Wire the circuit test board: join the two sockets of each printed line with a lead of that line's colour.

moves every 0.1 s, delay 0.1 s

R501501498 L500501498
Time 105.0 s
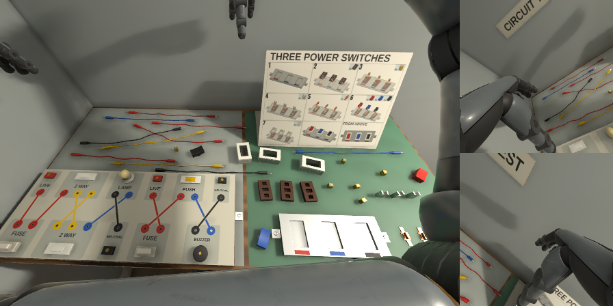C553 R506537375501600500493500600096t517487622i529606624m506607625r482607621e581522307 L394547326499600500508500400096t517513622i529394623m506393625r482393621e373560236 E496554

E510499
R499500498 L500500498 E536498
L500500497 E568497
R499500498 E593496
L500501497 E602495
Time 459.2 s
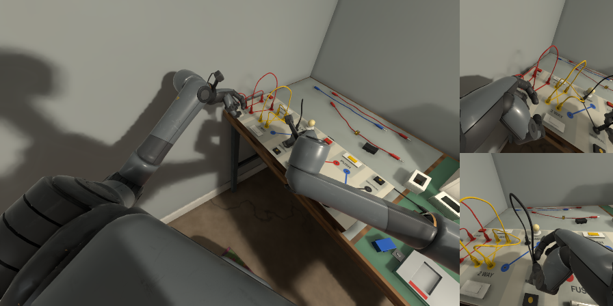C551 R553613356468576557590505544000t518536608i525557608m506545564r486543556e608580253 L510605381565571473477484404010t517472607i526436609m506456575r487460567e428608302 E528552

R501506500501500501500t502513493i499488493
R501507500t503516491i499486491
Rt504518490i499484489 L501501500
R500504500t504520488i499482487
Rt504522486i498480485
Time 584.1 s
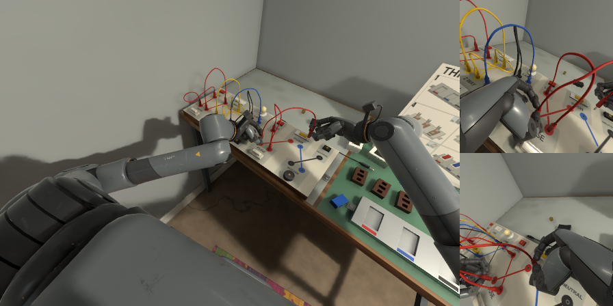C551 R569605358418556507526528592000t517534608i525555609m506545563r486543556e608591241 L528615359575566492503485401000t517466608i525445609m506455563r486457556e411597301 E528552

L499503500501500508500
L499501500502500514500
L499501500502500510500
hold
L499501500t502492497
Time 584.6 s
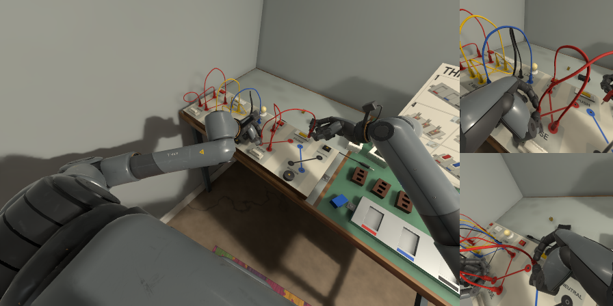C551 R569606358418556507526528592000t517534608i525555609m506545563r486543556e608591241 L527616359565575494505488401000t517466608i525445609m506455563r486457556e413595306 E528552

Lt502493497
hold
hold
hold
L500502500500500499500
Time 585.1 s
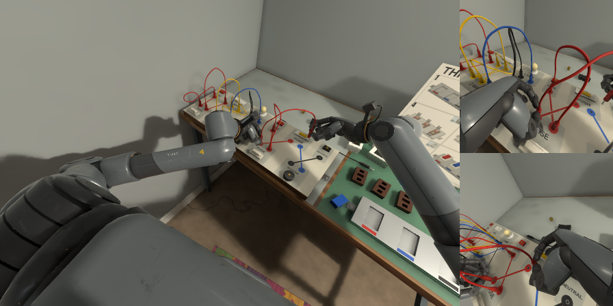C551 R569605358418556507526528592000t517534608i525555609m506545563r486543556e608591241 L527616359565575494505488401000t517466608i525445609m506455563r486457556e413595306 E528552

L500504500500500498500t502489495i499510494m500500501r500500501
L500506500t502487494i499512493
L500507500t503484492i499514491
L500507500t503482490i499516489
Lt504480488i499518487m500500499
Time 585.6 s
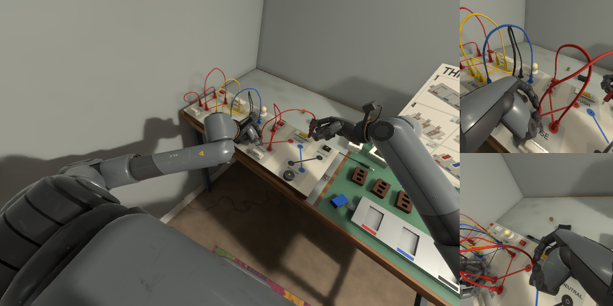C551 R569605358418556507526528592000t517534608i525555609m506545563r486543556e608591242 L527617359567574494505488401000t517466608i525445609m506455564r486457557e413595305 E528552

Lt504477487i498520485
Lt505475485i498522483
Lt505474484i498522482
L500502501t504480488i499517487m500501503r500501502
L500501501t502493495i500504495m500502507r500502506
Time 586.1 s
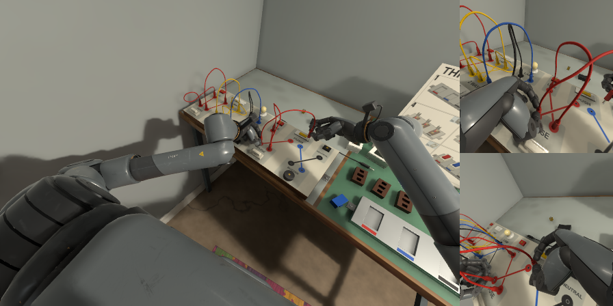C551 R569605358418556507526528592000t517534608i525555609m506545563r486543556e608591242 L527617359567574494505488401000t516466608i525445610m506455563r486458557e413596305 E528552

L500500501500500502500t501502499i501494499m500500508r500502507
L500498500501500505500t501504500i501493500m500499507r500501507e503493510
L501495500502500509500i501493501m500500505
L501495499502500513500i500497500
L502494499503500516500m500500502
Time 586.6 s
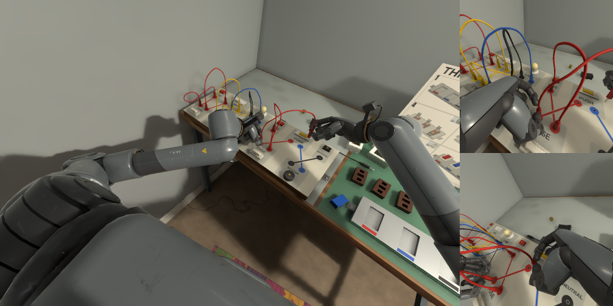C551 R569605358418556507526528592000t517534608i525555609m506545563r486543556e608591241 L527616359559581495506490401005t517469608i525438609m506456574r487460566e414594308 E528552

L502494500503500516500i500501500
L501495500503500516500t500499500
L501495499502500516500
L502495499502500516500
L502495500503500515500
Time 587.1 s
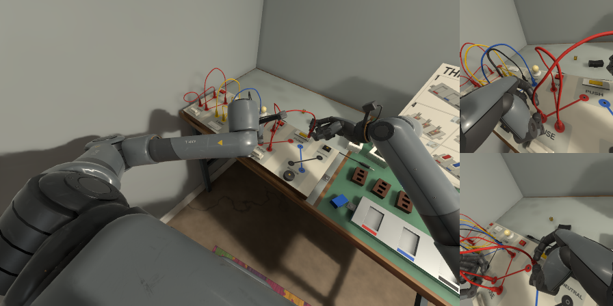C551 R569605358418556507526528592000t517534608i525555609m506545563r486543556e608591241 L527613359532595500509497400005t517469608i525439609m506456575r487460566e424590319 E528552

L501497500502500509500
hold
hold
hold
hold
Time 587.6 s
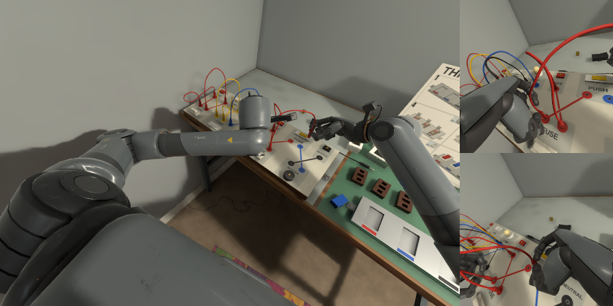C551 R569605358418556507526528592000t517534608i525555609m506545563r486543556e608591241 L527612359522598502509500400005t517469608i525439609m506456575r487460566e430588323 E528552

L502502499t500496500i500505500
L503503499
L502503499t500496500i500505500
Lt500497500i500505500
Lt500497500i500505500
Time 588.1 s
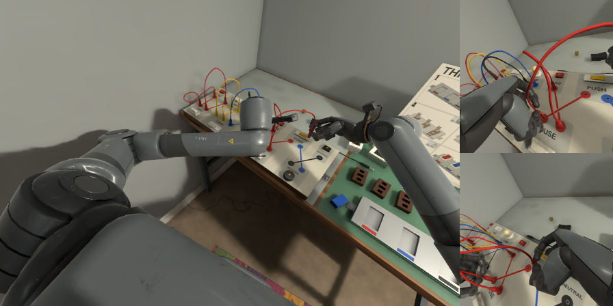C551 R569605358418556507526528592000t517534608i525555609m506545563r486543556e608591241 L527612359522598502509500400000t517465608i525444609m506456575r487460566e431588323 E528552

Rt500505498i500495497m500500501 Lt500496500i500505500
L500503500t500496499i500505499
L500506500t500495499i500505498
L500509500t501496497e498498500
L500512500t502486492i499512492m500500497r500500498
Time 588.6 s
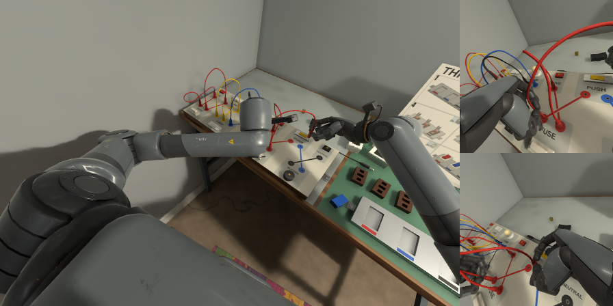C551 R569605358418556507526528592000t516535608i525555609m506545564r486543556e608591242 L528613359522597502509500400000t517462608i524449609m506456575r487460566e431588323 E528552

L500514500t504478486i499519485r500500497
L500516500t504476484i498521483m500500497r500500497
L499518500m500500497r500500497
L499520500i498520485m500500497r500500497
Lm500500497r500500497
